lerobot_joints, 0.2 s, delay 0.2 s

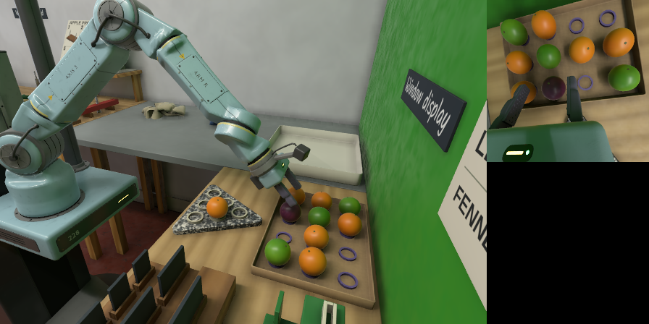R joints -24 40 -22 97 -120 -8 -43, 718 86 92, 66 -1 -75, 1 -100 2, 64. Torso joints 474. Base. Camera 773 -408 426, -29 85 -45, 94 33 2
{"j1.pos": -24.4, "j2.pos": 40.3, "j3.pos": -22.3, "j4.pos": 97.0, "j5.pos": -119.8, "j6.pos": -7.6, "j7.pos": -42.9, "grip.pos": 89, "t1.pos": 474.4, "forward.pos": 0.0, "left.pos": 0.0, "turn_left.pos": 0.0}

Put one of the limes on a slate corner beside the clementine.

{"j1.pos": -21.2, "j2.pos": 45.9, "j3.pos": -21.8, "j4.pos": 85.8, "j5.pos": -122.4, "j6.pos": -17.5, "j7.pos": -36.8, "grip.pos": 89, "t1.pos": 473.8, "forward.pos": 0.1, "left.pos": 0.0, "turn_left.pos": 0.0}
